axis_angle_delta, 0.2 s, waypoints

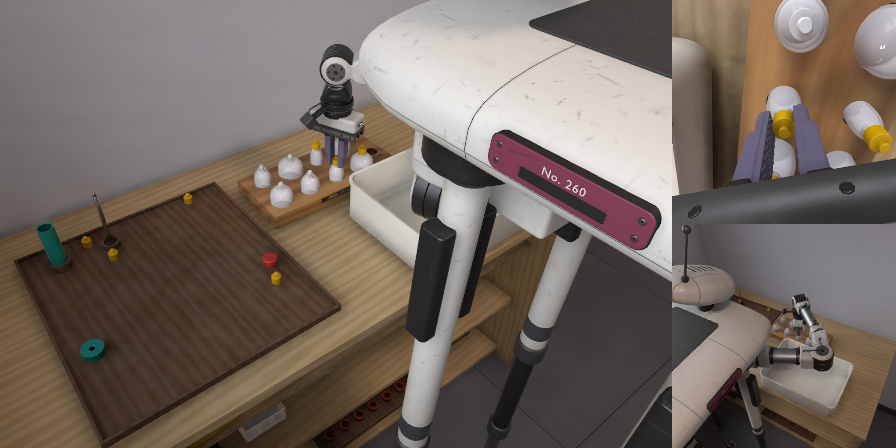R 649 -97 846, 0 0 -100, 92 39 0, 18. Base. Camera -169 538 1528, 60 -47 -64, -61 -79 1

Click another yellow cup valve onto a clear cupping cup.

position: 0.0 0.0 0.7; rotation: 0.96 0.06 0.28 0.1; gripper: 0.8
base: 0.0 0.0 0.0
